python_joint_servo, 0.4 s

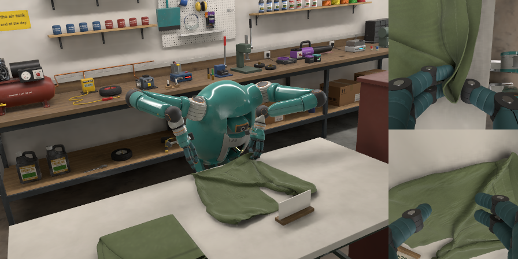R joints 101 128 -78 120 119 -68 -133, 379 -434 126, 20 22 -96, -82 57 -4, 52, tips 0 -35 146, 12 34 146, -12 34 146. L joints 109 45 -81 137 -114 66 -64, 319 -51 20, 12 -41 -91, -99 5 -15, 0, tips 0 4 141, 12 -8 144, -12 -7 144. Torso joints 389. Base. Camera 1638 -1121 781, -82 46 -33, 51 85 -8
right.servo_j([1.767, 2.239, -1.363, 2.095, 2.073, -1.195, -2.313])
right.gripper.move(0.052)
right.move_thumb(0.000, -0.035, 0.146)
right.move_index(0.012, 0.034, 0.146)
right.move_middle(-0.012, 0.034, 0.146)
left.servo_j([1.901, 0.778, -1.421, 2.390, -1.997, 1.151, -1.111])
left.gripper.move(0.000)
left.move_thumb(0.000, 0.004, 0.141)
left.move_index(0.012, -0.008, 0.144)
left.move_middle(-0.012, -0.007, 0.144)
torso.move(0.389)
base.move(0.000, 0.000, 0.000)

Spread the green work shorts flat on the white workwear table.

right.servo_j([1.736, 2.019, -1.237, 1.879, 1.968, -1.290, -1.977])
right.gripper.move(0.061)
right.move_thumb(0.000, -0.040, 0.146)
right.move_index(0.012, 0.038, 0.146)
right.move_middle(-0.012, 0.038, 0.146)
left.servo_j([1.900, 0.778, -1.421, 2.390, -1.996, 1.149, -1.112])
left.move_thumb(0.000, -0.015, 0.129)
left.move_index(0.012, 0.010, 0.135)
left.move_middle(-0.012, 0.010, 0.135)
